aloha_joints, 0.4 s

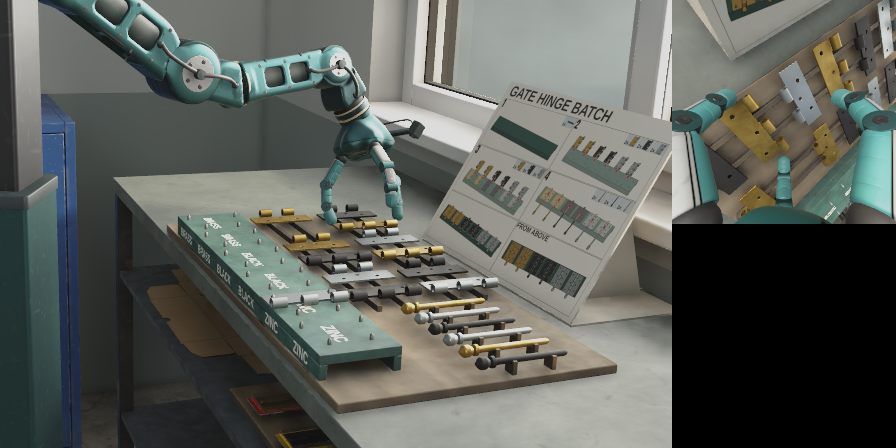R joints 50 46 51 -13 -65 158, 382 -494 59, -42 -20 -88, -78 58 24, 121, tips 0 -69 152, 59 34 152, -60 35 153. Torso joints 725. Base. Camera -1248 -491 476, 96 3 -26, 5 -100 5
[0.867, 0.794, 0.890, -0.233, -1.137, 2.759, 0.82, 0.000, -0.069, 0.152, 0.059, 0.034, 0.152, -0.060, 0.035, 0.153, 0.725, 0.000, 0.000, 0.000]

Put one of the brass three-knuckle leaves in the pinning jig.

[0.868, 0.802, 0.800, -0.241, -1.054, 2.779, 0.82, 0.000, -0.069, 0.152, 0.059, 0.034, 0.152, -0.060, 0.034, 0.153, 0.725, 0.000, 0.000, 0.000]
